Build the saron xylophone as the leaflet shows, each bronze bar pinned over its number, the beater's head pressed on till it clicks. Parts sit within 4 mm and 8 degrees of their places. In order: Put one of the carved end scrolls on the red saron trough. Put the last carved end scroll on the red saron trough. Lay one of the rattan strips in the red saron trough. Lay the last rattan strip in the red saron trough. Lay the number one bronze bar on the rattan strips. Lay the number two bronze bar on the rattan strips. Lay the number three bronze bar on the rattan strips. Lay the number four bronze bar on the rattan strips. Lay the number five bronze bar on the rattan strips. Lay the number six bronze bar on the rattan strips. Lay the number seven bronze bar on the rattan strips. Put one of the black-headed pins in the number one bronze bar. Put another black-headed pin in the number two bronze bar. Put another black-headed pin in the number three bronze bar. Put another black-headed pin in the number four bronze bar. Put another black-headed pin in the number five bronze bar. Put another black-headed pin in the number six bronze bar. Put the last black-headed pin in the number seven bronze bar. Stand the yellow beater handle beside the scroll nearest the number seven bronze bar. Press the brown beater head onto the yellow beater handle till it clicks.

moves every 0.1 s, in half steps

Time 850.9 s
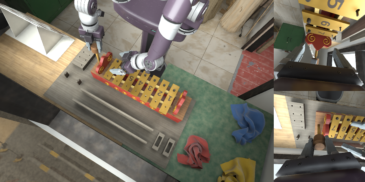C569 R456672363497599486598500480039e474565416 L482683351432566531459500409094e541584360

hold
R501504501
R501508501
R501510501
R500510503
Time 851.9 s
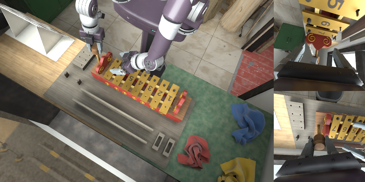C569 R456675363496599485598501480039e474566414 L483683351432566531459500409094e541584360

R500510503
hold
R500510503
R500508503
R500504503
R500496503
R501492501
R501488501
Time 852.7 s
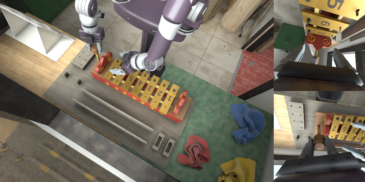C569 R456674363497599486598500480039e474565415 L482683351432566531459500409094e541584360

hold
hold
hold
hold
hold
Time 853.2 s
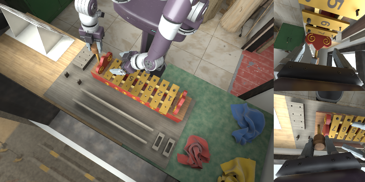C569 R456673363497599486598500480039e474565415 L482683351432566531459500409094e541584360

R501502501
R501506501
R501506501
hold
hold
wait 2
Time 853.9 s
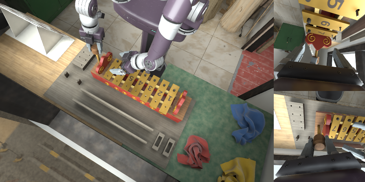C569 R456675363497599486598500480039e474565414 L482683351432566531459500409094e541584360

R500498503500500500531 L514490497
R500496503 L530478493
R501480504 L547466491
R503462509 L561456488
R500446517 L565452487
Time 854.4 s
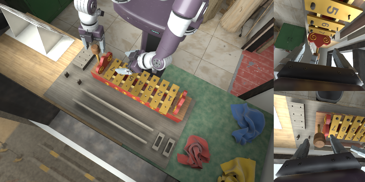C569 R456671363497599485598500480070e475564417 L491677349431566530460500409094e548579362

R493442527 L562454487
R474452551 L553460488
R455466574 L541468491
R446474585 L527478493
R449478583 L518488496
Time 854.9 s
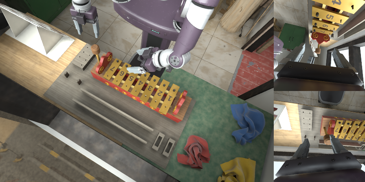C569 R448659378497599485598500481070e478559432 L504667345431566530460500409094e555570362

R459482570 L510494499
R468484556
R477490539
R484494527
R491496514
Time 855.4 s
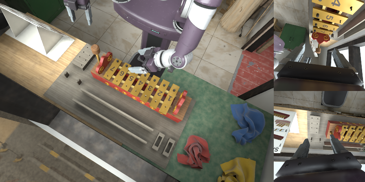C569 R440656391497599485598500480070e480557439 L505667345431566531459500409094e556569361

R497498506500500500500
hold
hold
hold
hold
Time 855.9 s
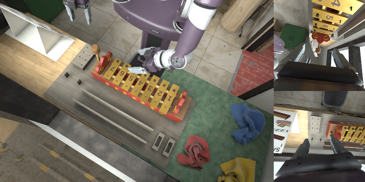C569 R440656391497599485598500480070e480557439 L505667345432566531459500409094e556569361

hold
hold
hold
hold
hold
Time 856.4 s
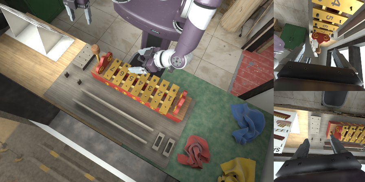C569 R440656391497599485598500480070e480557439 L505667345432566531459500409094e556569361

done
